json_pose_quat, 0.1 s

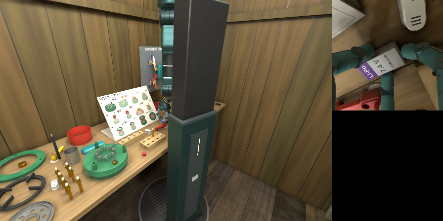R 301 -118 803, 0 0 -100, -73 -68 0, 41, tips 0 -29 153, 25 14 153, -25 14 153. Base. Camera -583 489 1352, 75 -53 -40, -57 -82 1
{"arm": {"position": [0.301, -0.118, 0.803], "rotation": [0.000, 0.917, -0.399, 0.000], "gripper": 0.041, "thumb": [0.000, -0.029, 0.153], "index": [0.025, 0.014, 0.153], "middle": [-0.025, 0.014, 0.153]}, "base": [0.000, 0.000, 0.000]}

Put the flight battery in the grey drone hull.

{"arm": {"gripper": 0.032, "thumb": [0.000, -0.024, 0.153], "index": [0.020, 0.011, 0.153], "middle": [-0.020, 0.011, 0.153]}}
